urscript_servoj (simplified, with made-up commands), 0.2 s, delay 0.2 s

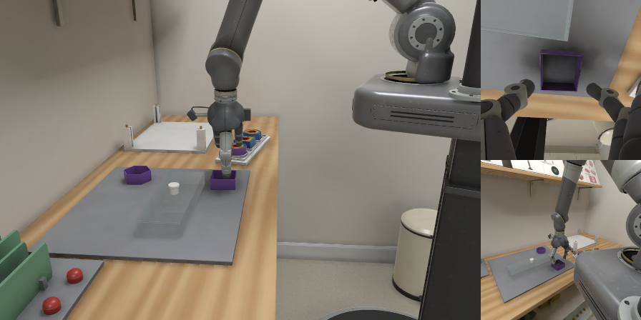R joints -14 38 -1 121 -14 24 79, 501 93 81, 2 -5 -100, 44 -90 6, 79, tips 0 -52 176, 30 119 162, 0 50 178, -30 123 158. Torso joints 842. Camera -11 1010 472, 43 -83 -35, -89 -46 -1
servoj([-0.2513, 0.6586, -0.0113, 2.1113, -0.2389, 0.4215, 1.3741])
rq_move(123)
set_thumb([0.000, -0.052, 0.176])
set_index([0.030, 0.119, 0.162])
set_middle([0.000, 0.050, 0.178])
set_ring([-0.030, 0.123, 0.158])
set_torso([0.842])

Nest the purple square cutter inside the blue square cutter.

servoj([-0.2578, 0.6643, -0.0163, 2.1109, -0.2320, 0.4144, 1.3886])
rq_move(121)
set_thumb([0.000, -0.053, 0.176])
set_index([0.030, 0.124, 0.157])
set_middle([0.000, 0.051, 0.178])
set_ring([-0.030, 0.126, 0.156])
